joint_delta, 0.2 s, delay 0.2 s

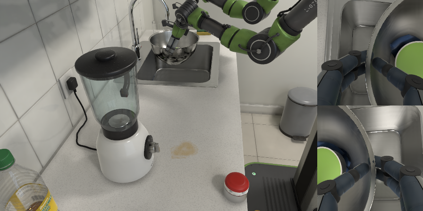R joints 30 26 82 52 -106 65, 641 -406 299, 43 8 -90, 3 -100 -7, 0, tips 0 -10 144, 12 5 146, -12 9 147. L joints -33 28 78 27 -65 110, 642 -162 298, 43 -6 -90, -3 -100 5, 0, tips 0 11 144, 12 -4 146, -12 -7 146. Torso joints 749. Camera 422 945 784, 21 -78 -58, -97 -21 -7

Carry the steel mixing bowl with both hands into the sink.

R513535292476602355500t500522487i500486493m500475486 L490544275560667397500t500476487i500518490m500522488
